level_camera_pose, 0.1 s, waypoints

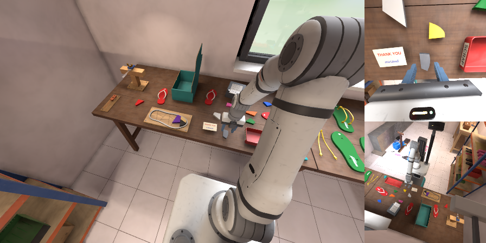R 264 631 415, 0 100 0, 98 0 -22, 46. Base. Camera 685, 0 80 60, 100 0 0
R566658354500600500598500478046 B500500500

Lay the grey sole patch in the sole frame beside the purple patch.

R566660354500600500597500477046 B500500499
